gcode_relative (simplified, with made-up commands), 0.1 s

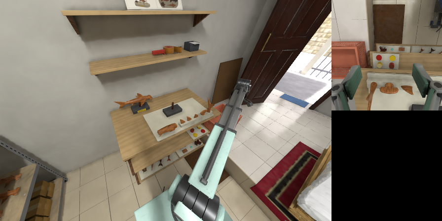R 344 -642 293, -6 -7 -100, -6 100 -7, 84. Base. Camera 28 129 877, 65 -36 -67, -48 -88 0

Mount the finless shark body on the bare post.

G91 G1 X9.2 Y20.0 Z-5.7 A-0.8 B0.8 C3.5 S84.0
